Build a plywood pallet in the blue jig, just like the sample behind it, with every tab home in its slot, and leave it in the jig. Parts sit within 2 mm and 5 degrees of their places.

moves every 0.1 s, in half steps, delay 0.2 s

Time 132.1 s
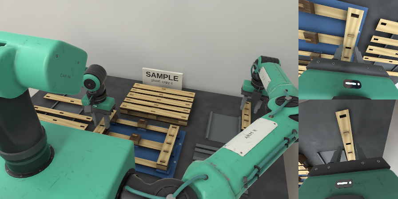C537 R604676462492600503595508469045e585608370 L452669430500600500405500530035e359609441

hold
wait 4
R496496498
hold
R497496497
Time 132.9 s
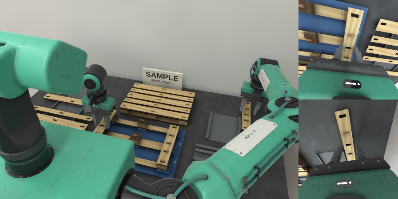C537 R604677462492600503595508469045e585608370 L452668430499600500405500530035e360609441

hold
hold
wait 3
L498504499
L499508502
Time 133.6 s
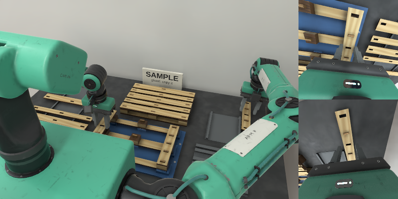C537 R604677462492600503595508469045e586608370 L452668430499600500405500530035e360609441

L499506502
L500502500
L499502497
hold
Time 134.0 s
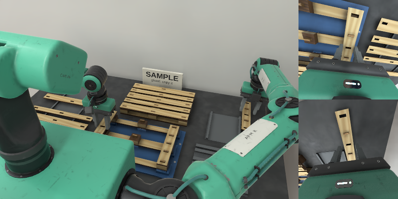C537 R604677462492600503595508469045e586608370 L452670431499600500405500530035e360609441

L498502499
L498504499
L498508499
L498512499
